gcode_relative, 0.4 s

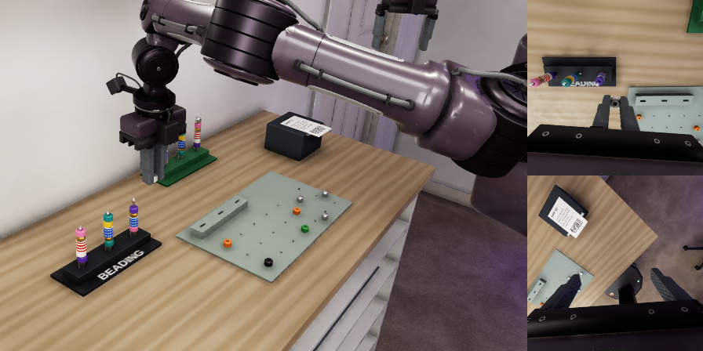R 555 -229 1209, 0 0 -100, -43 -91 0, 110. L 560 399 1025, 0 0 -100, 24 -97 0, 15. Base. Camera -205 831 1509, 65 -59 -47, -62 -77 11

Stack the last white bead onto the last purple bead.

T1 G91 G1 X-0.1 Y0.4 Z0.1 A-0.1 B0.0 C0.0 S110.0
T2 G91 G1 X6.0 Y31.9 Z0.3 A-0.1 B0.3 C8.9 S0.0
